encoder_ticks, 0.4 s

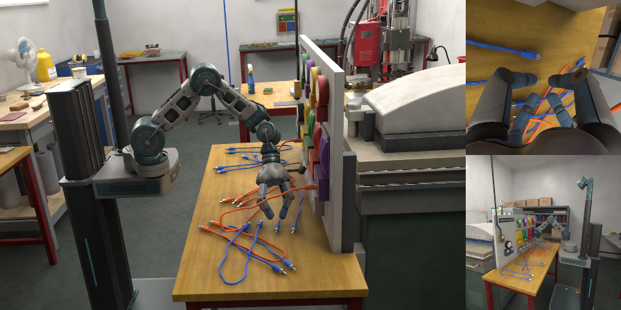R joints 62 -72 43 101 44 32 115, 543 -281 861, 4 -59 -81, -66 -62 42, 33, tips 0 -28 156, 25 0 155, 0 24 155, -24 0 155. Torso joints 583. Base. Camera 521 -1462 1522, -8 93 -36, 100 5 -7
2749,1228,2532,3196,2550,2415,3359,33,0,-28,156,25,0,155,0,24,155,-24,0,155,583,0,0,2048

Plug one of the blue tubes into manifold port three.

2744,1241,2586,3184,2527,2379,3389,44,0,-32,158,32,0,157,0,31,158,-32,0,158,583,0,0,2048
